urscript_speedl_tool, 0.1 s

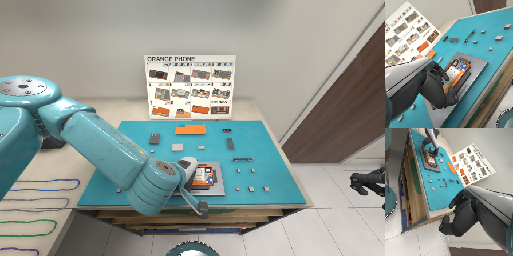R 400 326 90, 0 100 0, -65 0 76, 13, tips 17 27 106, 17 67 108, 6 44 74. L -4 426 170, 7 100 -7, -30 -4 -95, 11, tips 18 -28 107, 17 -65 108, 7 -43 74. Base. Head 0 46. Camera 466, 0 72 70, 100 0 0

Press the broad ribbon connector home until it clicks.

speedl(in_tool([0.000, 0.000, 0.000, 0.00, 0.00, 0.00]), a=5) # right
rq_move(221) # right
set_thumb([0.000, 0.000, 0.000]) # right
set_index([0.000, 0.000, 0.000]) # right
set_middle([0.000, 0.000, 0.000]) # right
speedl(in_tool([-0.044, 0.006, 0.022, 0.00, 0.00, 0.00]), a=5) # left
rq_move(226) # left
set_thumb([0.000, 0.000, 0.000]) # left
set_index([0.000, 0.000, 0.000]) # left
set_middle([0.000, 0.000, 0.000]) # left
set_base([0.000, 0.000, 0.00])
set_head([0.00, 0.00])
